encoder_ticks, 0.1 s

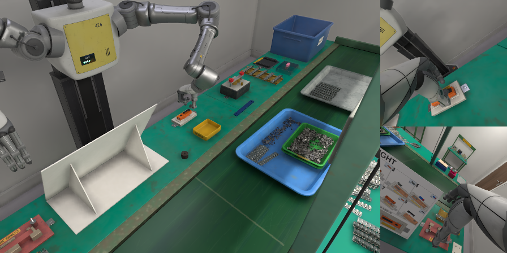R joints 9 134 -28 129 90 -20 43, 494 -501 1049, 0 0 -100, 100 0 0, 104, tips 9 -10 133, 25 112 135, 7 113 135, -11 113 131. L joints 81 55 -92 107 123 -85 -118, 483 222 821, -3 0 -100, 100 4 -3, 7, tips 17 -34 122, 18 -67 124, 7 -47 80, -11 -44 71. Torso joints 665. Base. Camera 1193 -588 1552, -51 59 -62, 76 65 0
2154,3573,1725,3521,3071,1815,2533,104,9,-10,133,25,112,135,7,113,135,-11,113,131,2965,2677,998,3267,3450,1086,700,7,17,-34,122,18,-67,124,7,-47,80,-11,-44,71,665,0,0,2048

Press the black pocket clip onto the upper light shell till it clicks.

2155,3574,1725,3522,3070,1816,2533,104,9,-10,133,25,112,135,7,113,135,-11,113,131,2985,2705,1014,3308,3472,1074,723,12,16,-29,122,17,-72,124,7,-47,79,-11,-44,71,665,0,0,2048
